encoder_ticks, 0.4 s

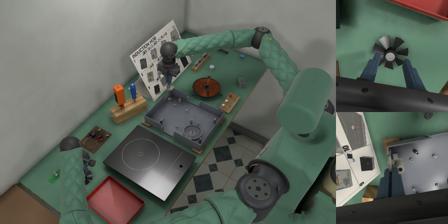R joints 90 42 -87 102 -91 92 141, 791 -163 140, 0 -1 -100, -99 -15 0, 3. L joints 93 66 -101 100 -90 81 -140, 763 485 49, -1 0 -100, -11 99 0, 46. Torso joints 587. Base. Camera 1 787 1289, 42 -51 -75, -76 -65 0
3067,2527,1055,3208,1018,3098,3652,3,3104,2802,897,3181,1020,2971,451,46,587,0,0,2048

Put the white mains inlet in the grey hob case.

3049,2521,1050,3202,1005,3080,3681,0,3104,2802,897,3182,1020,2971,451,46,587,0,0,2048
